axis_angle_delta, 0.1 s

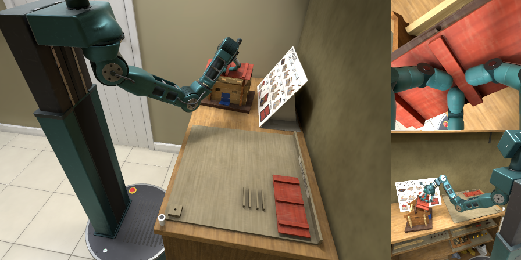R 449 445 208, 9 49 -87, 36 -83 -43, 14, tips 0 -13 133, 18 10 136, -11 6 134. Base. Camera 481 -676 704, -13 77 -62, 99 17 0

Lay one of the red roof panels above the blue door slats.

position: 0.0 0.0 -2.0; rotation: 0.76 0.23 0.60 0.3; gripper: 0.0; thumb: 0.0 0.4 -0.3; index: -1.5 -0.8 -1.0; middle: 0.9 -0.5 -0.7
base: 0.0 0.0 0.0
